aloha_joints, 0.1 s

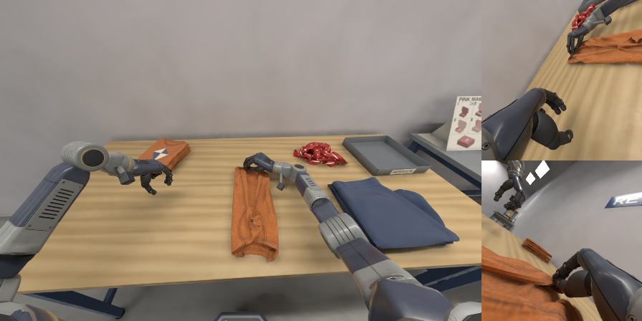R joints 12 57 -38 23 129 -63 -106, 694 -27 857, 33 71 -62, 26 56 79, 0, tips 17 43 124, 25 50 126, 9 52 127, -10 42 57, -22 41 52. L joints 68 68 -66 97 79 -79 -15, 499 288 943, 0 0 -100, -81 58 0, 39, tips 15 -20 125, 24 -74 125, 6 -74 125, -10 -40 66, -22 -39 60. Torso joints 516. Base. Head 0 40. Camera 119 1 1387, 76 0 -65, 0 -100 0
[1.193, 1.193, -1.151, 1.699, 1.376, -1.381, -0.254, 0.41, 0.015, -0.020, 0.125, 0.024, -0.074, 0.125, 0.006, -0.074, 0.125, -0.010, -0.040, 0.066, -0.022, -0.039, 0.060, 0.201, 0.986, -0.670, 0.398, 2.248, -1.102, -1.854, 0.00, 0.017, 0.043, 0.124, 0.025, 0.050, 0.126, 0.009, 0.052, 0.127, -0.010, 0.042, 0.057, -0.022, 0.041, 0.052, 0.516, 0.000, 0.000, 0.000, -0.001, 0.701]

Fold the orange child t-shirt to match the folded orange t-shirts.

[1.193, 1.193, -1.151, 1.699, 1.376, -1.381, -0.255, 0.42, 0.015, -0.020, 0.125, 0.023, -0.074, 0.126, 0.006, -0.075, 0.126, -0.010, -0.041, 0.066, -0.021, -0.040, 0.059, 0.201, 0.986, -0.669, 0.397, 2.248, -1.103, -1.854, 0.16, 0.015, 0.030, 0.124, 0.025, 0.064, 0.126, 0.007, 0.063, 0.125, -0.010, 0.041, 0.061, -0.021, 0.040, 0.056, 0.516, 0.000, 0.000, 0.000, -0.001, 0.701]
